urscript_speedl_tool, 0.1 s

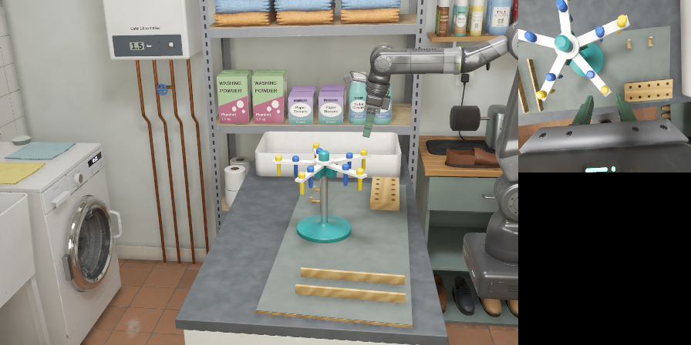R 304 505 1645, -18 98 5, 23 -1 97, 41. Base. Camera 819, -1 36 93, 100 4 0

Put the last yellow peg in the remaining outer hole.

speedl(in_tool([-0.018, -0.002, -0.080, 0.00, 0.00, 0.00]), a=5)
rq_move(161)
set_base([0.000, 0.000, 0.00])
